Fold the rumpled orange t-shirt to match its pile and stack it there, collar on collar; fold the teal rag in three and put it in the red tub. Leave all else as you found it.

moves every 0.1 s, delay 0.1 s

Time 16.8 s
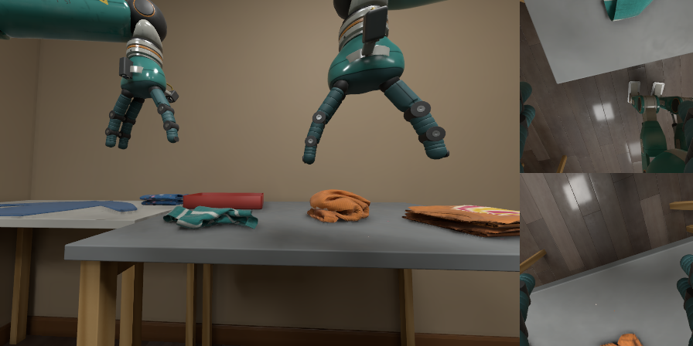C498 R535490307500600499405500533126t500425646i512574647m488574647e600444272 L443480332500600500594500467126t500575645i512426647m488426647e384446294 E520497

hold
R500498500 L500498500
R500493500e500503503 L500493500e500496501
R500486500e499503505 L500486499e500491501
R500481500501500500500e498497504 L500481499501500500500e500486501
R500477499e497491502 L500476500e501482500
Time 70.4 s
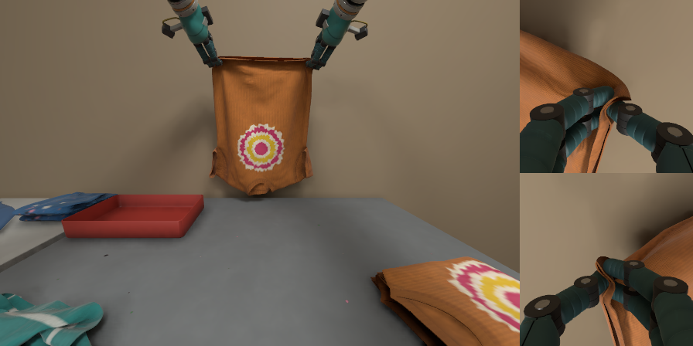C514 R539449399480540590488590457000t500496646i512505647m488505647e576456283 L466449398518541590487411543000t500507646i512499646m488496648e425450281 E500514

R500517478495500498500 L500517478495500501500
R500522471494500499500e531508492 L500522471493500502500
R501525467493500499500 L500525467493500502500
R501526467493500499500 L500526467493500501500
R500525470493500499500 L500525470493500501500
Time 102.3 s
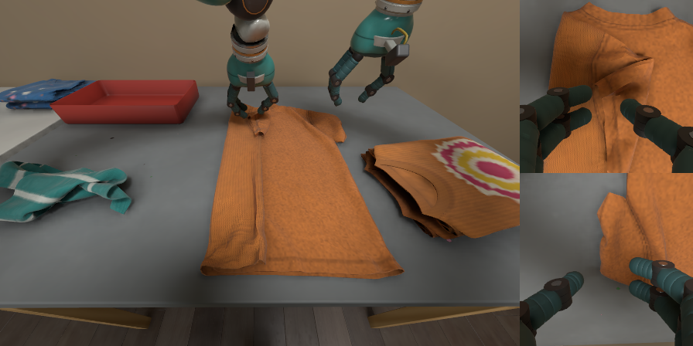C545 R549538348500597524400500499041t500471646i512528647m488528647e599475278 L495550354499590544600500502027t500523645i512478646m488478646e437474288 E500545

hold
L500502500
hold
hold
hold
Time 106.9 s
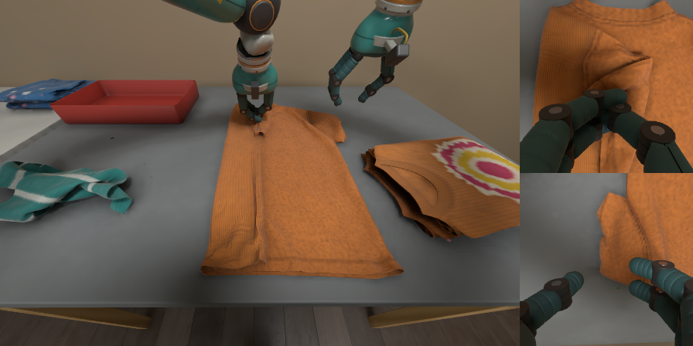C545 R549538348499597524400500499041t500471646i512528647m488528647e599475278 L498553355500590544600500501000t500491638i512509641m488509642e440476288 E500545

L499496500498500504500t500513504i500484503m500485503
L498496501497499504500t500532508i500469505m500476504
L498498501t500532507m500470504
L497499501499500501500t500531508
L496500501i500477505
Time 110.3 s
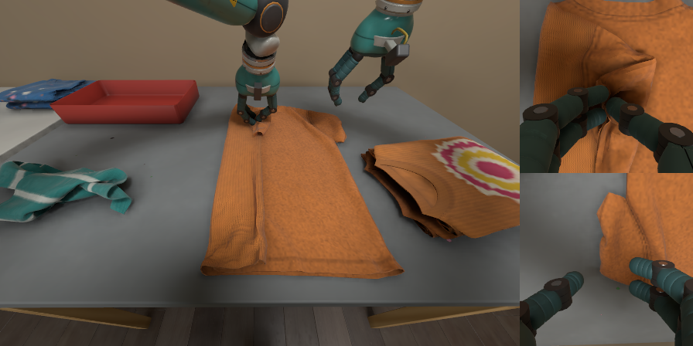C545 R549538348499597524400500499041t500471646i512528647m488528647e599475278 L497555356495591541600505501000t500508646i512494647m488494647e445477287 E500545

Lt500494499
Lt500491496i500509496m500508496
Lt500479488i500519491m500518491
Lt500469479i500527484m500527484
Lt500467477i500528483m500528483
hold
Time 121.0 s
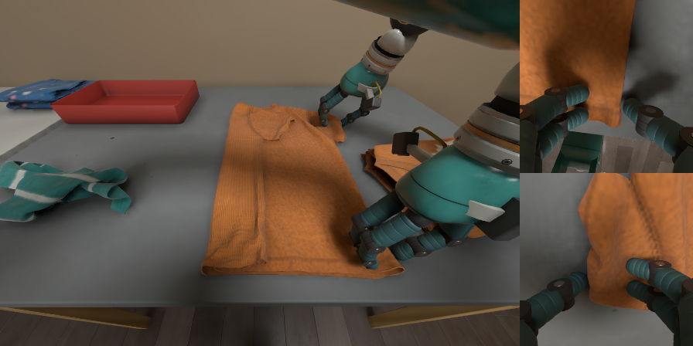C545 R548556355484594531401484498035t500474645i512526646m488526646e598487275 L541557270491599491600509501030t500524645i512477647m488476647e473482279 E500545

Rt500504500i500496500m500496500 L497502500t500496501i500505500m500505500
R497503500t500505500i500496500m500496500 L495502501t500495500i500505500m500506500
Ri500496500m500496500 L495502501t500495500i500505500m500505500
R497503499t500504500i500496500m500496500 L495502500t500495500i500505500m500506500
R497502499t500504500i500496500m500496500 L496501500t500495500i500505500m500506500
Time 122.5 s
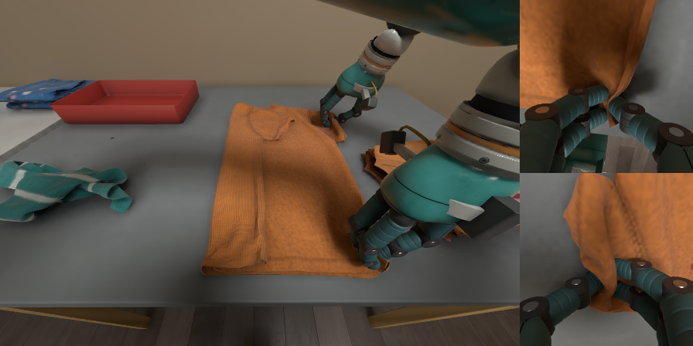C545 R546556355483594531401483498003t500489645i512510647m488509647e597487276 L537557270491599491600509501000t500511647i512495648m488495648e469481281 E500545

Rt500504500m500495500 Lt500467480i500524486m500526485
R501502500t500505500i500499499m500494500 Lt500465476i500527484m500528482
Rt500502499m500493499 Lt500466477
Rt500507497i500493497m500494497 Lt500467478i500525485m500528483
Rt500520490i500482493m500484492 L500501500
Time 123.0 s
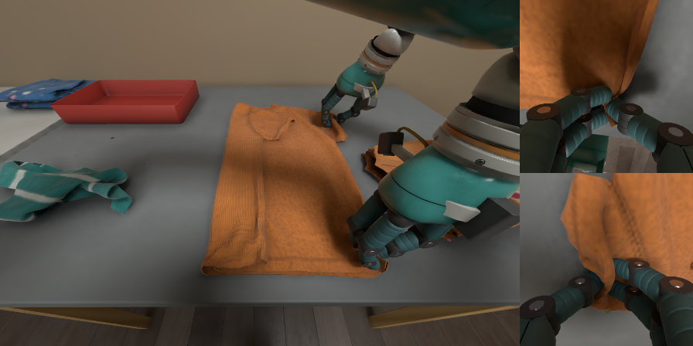C545 R546556355483594531401483498001t500490647i512510647m488507648e597487276 L537557270491599491600509502000t500508646i512497646m488497647e469481281 E500545

Rt500531481i500474488m500476486
Rt500533477i500473485m500473483
Rm500473484
Rt500532478i500475486
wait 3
R499496500500500499500 L499498500499501499500
R496489500501501498500 L498494500499501497500
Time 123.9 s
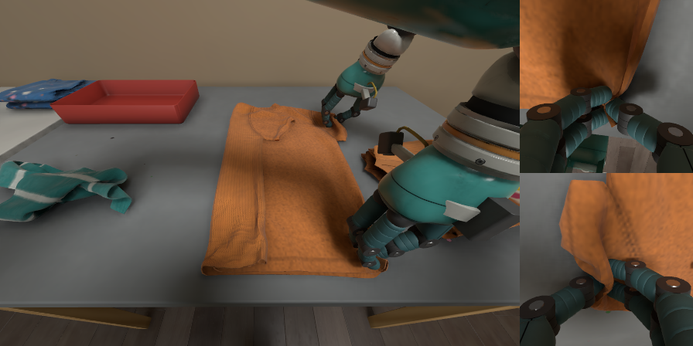C545 R546556355483594531401483498000t500492646i512506646m488506647e597487276 L536557270491599491600509501000t500508646i512497646m488497647e469481281 E500545

R491481501502501498500 L495489500499500495500
R487476501502500498500 L493487500498500494500
R483477500502500499500 L492488500497500493500
R481480499502501499500 L491489499498500493500
R479481499502501499500e491489507 L489490499499500493500
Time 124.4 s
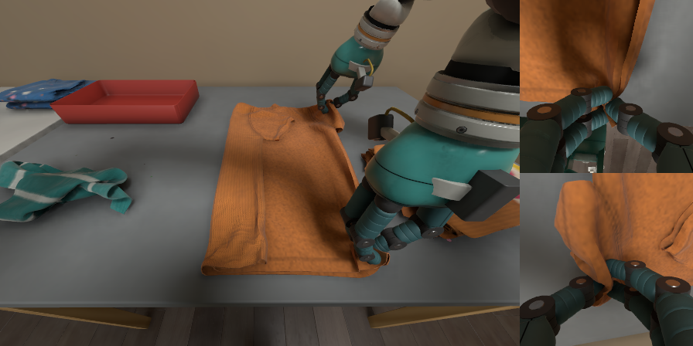C545 R539545355487593534401486499000t500492646i512505646m488506647e596483278 L534551270501599488600499501000t500507645i512497646m488497648e461480284 E500545

R476482500503500499500e489489508 L488491500499500493500
R474486500503500499500 L486493501498500493500
R474493499502500499500 L486496500498500493500
R474497500503501500500 L487499500499500493500
R474502500503501501500 L487502500499500492500
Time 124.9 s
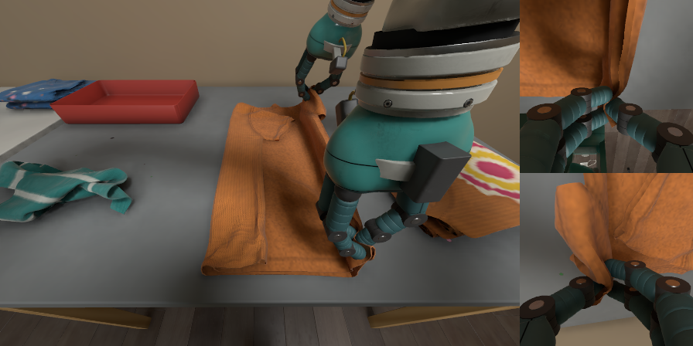C545 R526538355489591539401488499000t500492646i512505646m488506647e590479282 L527547270515598486599485501000t500507645i512497646m488497648e446480287 E500545

R473506500503500501500 L487504500499501492500
R474509500503500501500 L487505500499501492500
R479510499 L489506500499500493500
R485509499501500501500 L492505499499500495500
R492505500 L496503499500500498500
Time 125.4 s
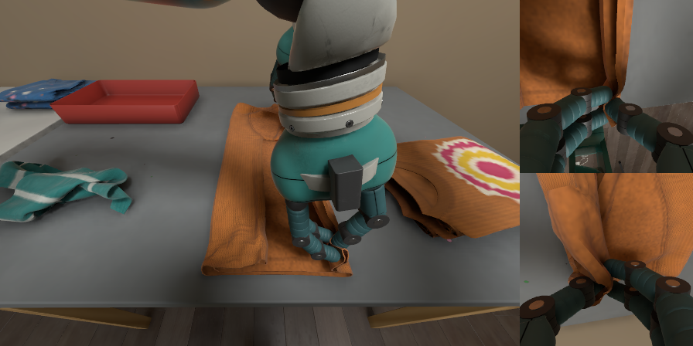C545 R513541354488589543401487499000t500492646i512505646m488506647e581482284 L521549270528595484596472501000t500507645i512497646m488497648e431484285 E500545

L499501500
hold
hold
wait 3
R497502500 L498501500500500498500
R493505500501500500500 L496502500500500496500
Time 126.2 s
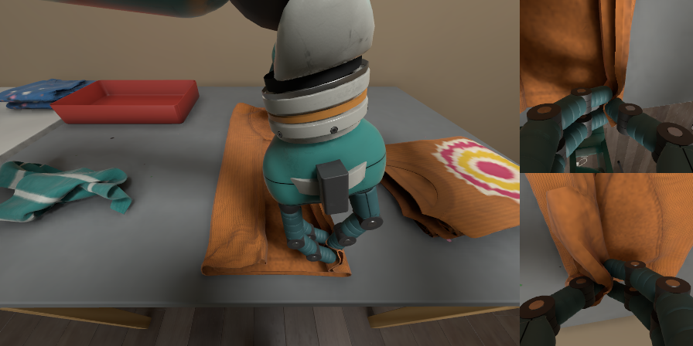C545 R512542354487589543401486499000t500492646i512505646m488506647e579483284 L520549270529594485596471501000t500507645i512497646m488497648e429485285 E500545

R489509500501501501500 L493504500500500495500
R487511500501501501500 L492505500500500493500
R488512500501500501500 L492506500500500492500
R489513500501500502500 L492506499500500491500
R492512500501500502500 L493506499500500493500
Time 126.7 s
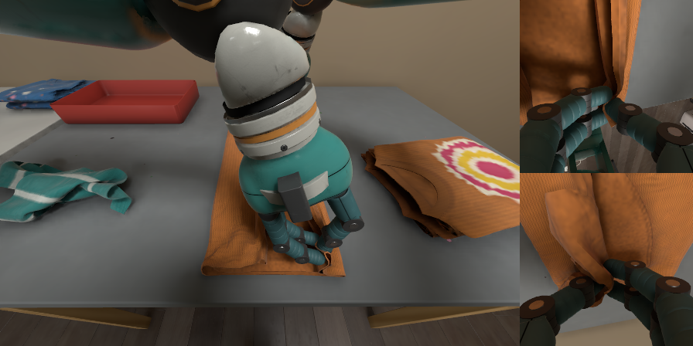C545 R506547354486588545401485499000t500492646i512505646m488506647e575486284 L517551270539591485592461501000t500507645i512497646m488497648e420489281 E500545

R494509500 L495505500500500495500
hold
L499501500500500499500
hold
hold
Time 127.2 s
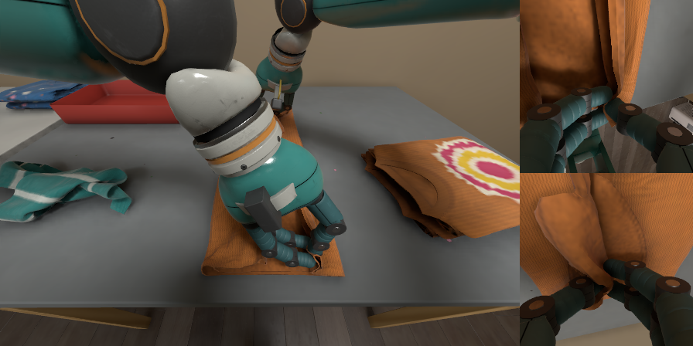C545 R504550354485588546401483499000t500492646i512505646m488506647e573489284 L515553270547587485588453501000t500507645i512497646m488497648e413492278 E500545

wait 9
R499501500t500531479i500476487m500474485 L500499500t500469479i500524485m500527483
R498501500t500519488i500487493m500486491 Lt500481488i500513492m500515490
Rt500497497i500507499m500506498 L499498500t500502497i500494498m500495497
R498500500t500482500i500519501m500519500 L499498500t500516500i500481500m500482499
R498500500t500480500i500522501m500521500 L500498500t500519501i500480501m500480500
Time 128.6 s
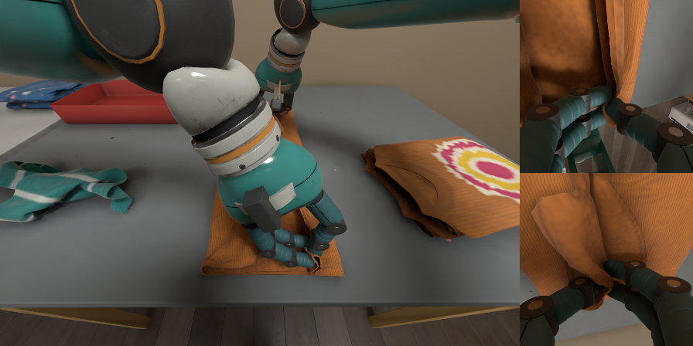C545 R503551354485588545401483499000t500491644i512508645m488508646e572489284 L515553270547587485588453501000t500508644i512494645m488494646e413491278 E500545

R498500500t500482502m500518501 L500498500t500517502i500483501m500483501
R498500500t500493500i500508500m500507500 L499498500t500507501i500493501m500492501
R498500500t500499500i500502500 L499498500t500501500i500499500m500498500
R498501500t500501500
R498500500i500499500 L500498500m500501500
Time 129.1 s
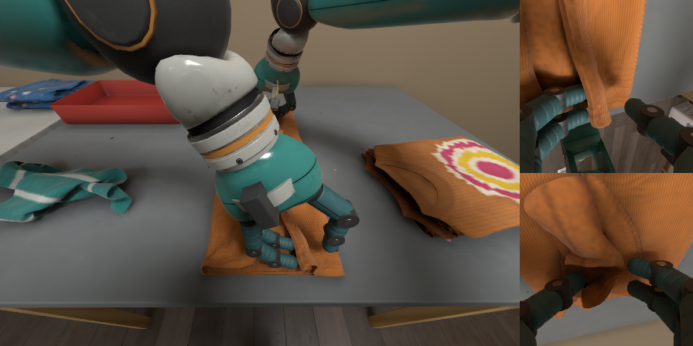C545 R502551354485588546401483499038t500472645i512527646m488527647e571489284 L514552270547587485588453501032t500525646i512476647m488476647e413491278 E500545

hold
R500500500
hold
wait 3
L498500500
L495499500
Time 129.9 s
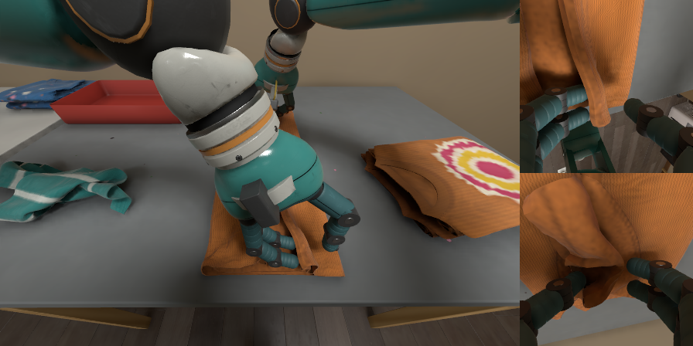C545 R502551354485588546401483499037t500473645i512526646m488526647e571489284 L514551270547587485588453501031t500525645i512477647m488477647e413491278 E500545

L492496500
L490492500
L488487501501500502500
L487482503502499505500
L487478505503499506500
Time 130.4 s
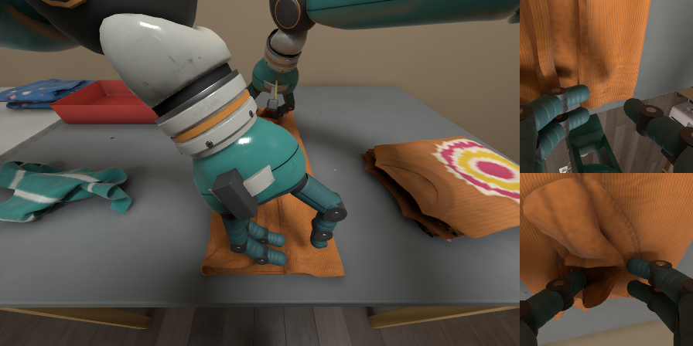C545 R502551354485588546401483499037t500473645i512526646m488526647e571489284 L509547270545588486589455501031t500525645i512477647m488477647e408486278 E500545

L487476507503499506500
L485480509503498506500
L483485510504498505500
L482489512506499504500e491481499
L482490514506498504500
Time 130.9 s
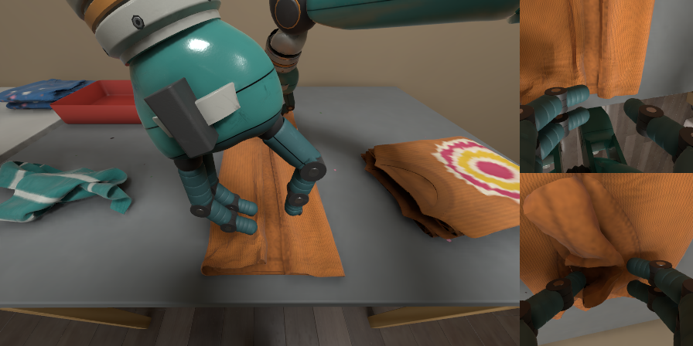C545 R502551354485588546401483499037t500473645i512526646m488526647e571489284 L502537274536593492593464501031t500525645i512477647m488477647e405477279 E500545

L481491516506498504500
L479492519507499504500
L478492521507499504500
L477493522506498504500
L476493525506498504500
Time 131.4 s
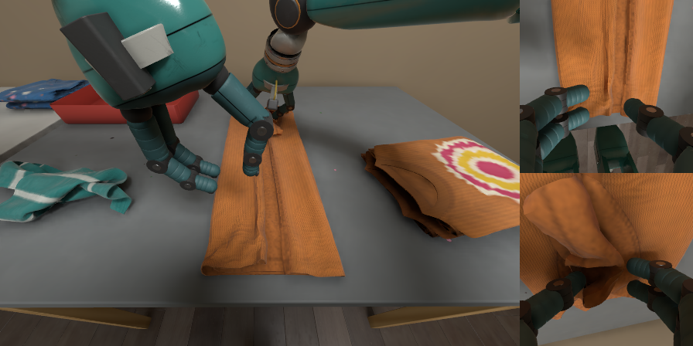C545 R502551354485588546401483499037t500473645i512526646m488526647e571489284 L489532285529596506596471499031t500525645i512477647m488477647e397467276 E500545

L476493528506498504500
L475494530507498504500
L473495531507498504500
L471496533507498505500
L471497535506498505500
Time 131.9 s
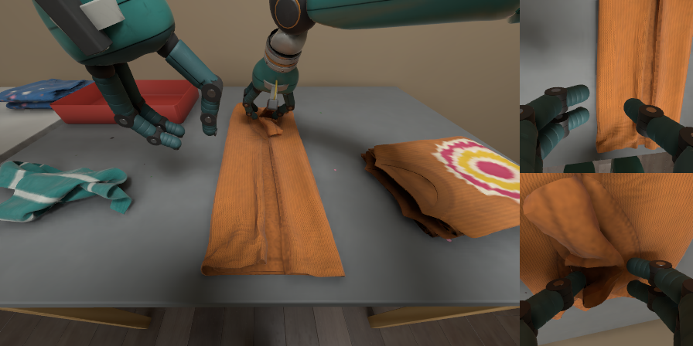C545 R502551354485588546401483499037t500473645i512526646m488526647e571489284 L475529302521596519598479500031t500525645i512477647m488477647e390462271 E500545

L470498537506498504500e491492492
L470498538507498503500e492493493
L475499531506499503500
L481501523504499503500
L490499513
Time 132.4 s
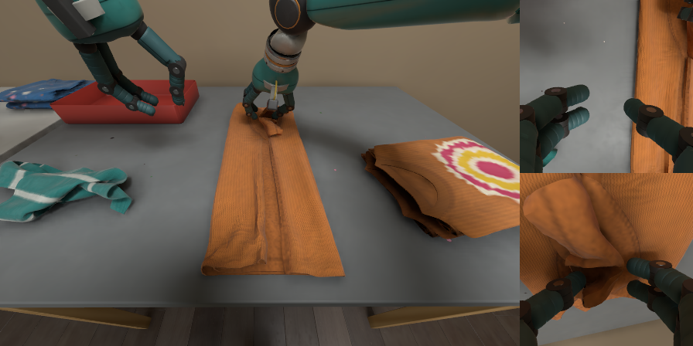C545 R502551354485588545401483499037t500473645i512526646m488526647e571489284 L460528319514595529599485501031t500525645i512477647m488477647e386460268 E500545

hold
hold
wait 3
L501500500
hold
hold
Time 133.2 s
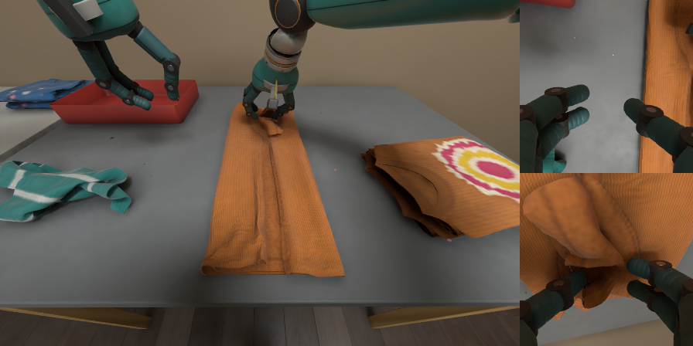C545 R502551354485588546401483499037t500473645i512526646m488526647e571489284 L458528323513594531599486501031t500525645i512477647m488477647e386460268 E500545

hold
R500499499t500491500i500509500m500509500 L498500500
R501498498500500501500t500484500i500516500m500516500 L495500500
R502498498 L492500501
R502498497499500501500m500509500 L490500502
R502498497499500501500 L488500502
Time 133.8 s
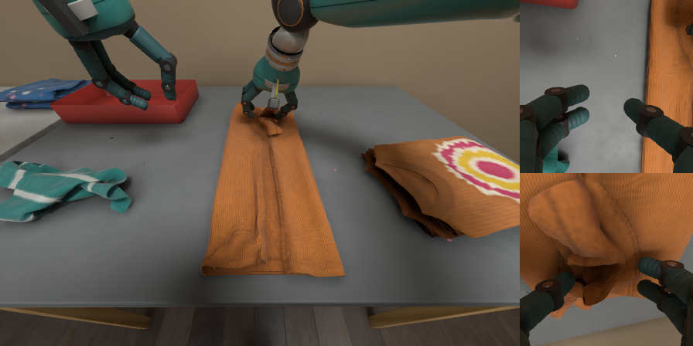C545 R502550354484588546402482499061t500460645i512538647m488539647e572489284 L456528323513594531599486501031t500525645i512477647m488477647e385460267 E500545

R502499497500500501500 L488500502
R502500496500500501500 L488501502
R502500495 L488500502
R502501495 L489500502
R501502496 L489500502
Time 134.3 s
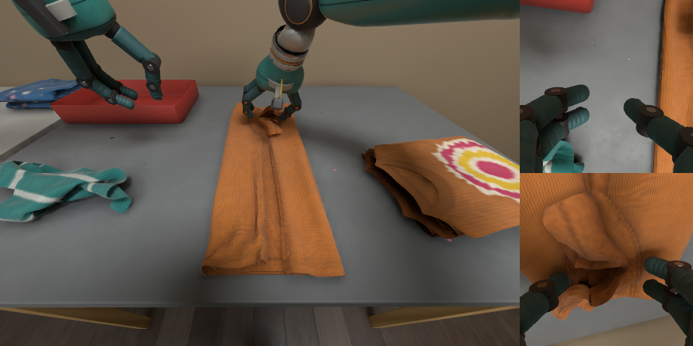C545 R503550351482588545402481499068t500457645i512542646m488542647e576489283 L449528324513594531599486501031t500525645i512477647m488477647e381459263 E500545

R501502496 L488500502
R501502497 L489500502
R500504498 L489500503
R500505498 L489500503
R500504498 L491500502
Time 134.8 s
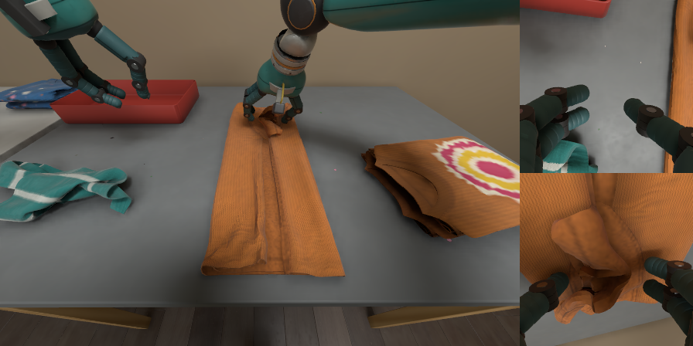C545 R504551350482588545402481499068t500457645i512542646m488542647e576490283 L443528325513594531599486501031t500525645i512477647m488477647e379458260 E500545

R500503499 L494500502
hold
hold
hold
R497500500
R492500500e494497502
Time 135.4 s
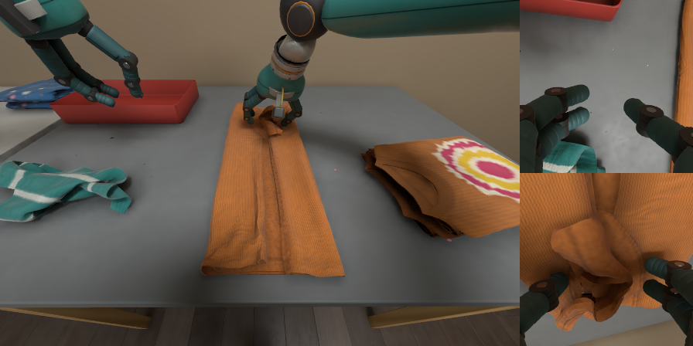C545 R504552349482588545402481499068t500457645i512542646m488542647e576491282 L441528326513594531599486501031t500525645i512477647m488477647e378458259 E500545

R488499501501500500500e490497503
R485499501
R483500500
R483500500501500500500
R483500500
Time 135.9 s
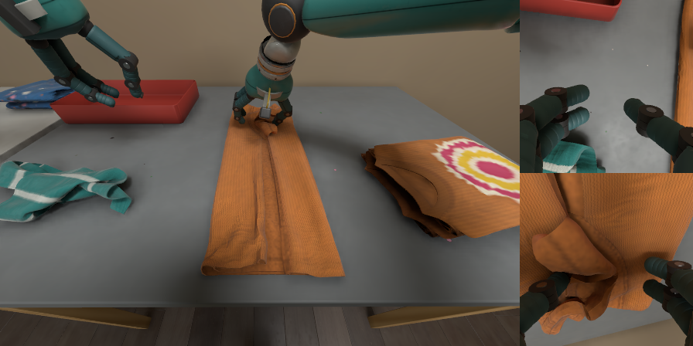C545 R497552349482587545402481499068t500457645i512542646m488542647e571490284 L441528326513594531599486501031t500525645i512477647m488477647e378458259 E500545

R484500501501500500500
R487500501
R491500500
hold
R498500500
